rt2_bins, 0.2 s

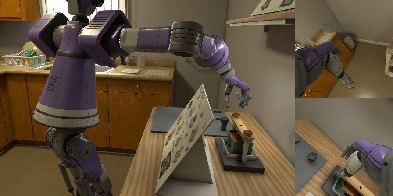R 374 -565 1044, 0 1 -100, 69 -73 -1, 45, tips 14 17 125, 24 76 125, 6 77 125, -10 40 66. L 463 227 1122, 0 0 -100, -100 0 0, 96, tips 15 12 123, 21 -106 124, 4 -106 125, -13 -107 122. Base. Camera -619 -858 1356, 75 59 -29, 62 -79 2

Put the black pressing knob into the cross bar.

0 136 133 128 128 128 156 135 128 128 128 128 128 128 128 128 128 128 128 128 128 128 128 128 128 128 0 128 128 128 128 128 128 128 128 128 128 128 128 128 128 128
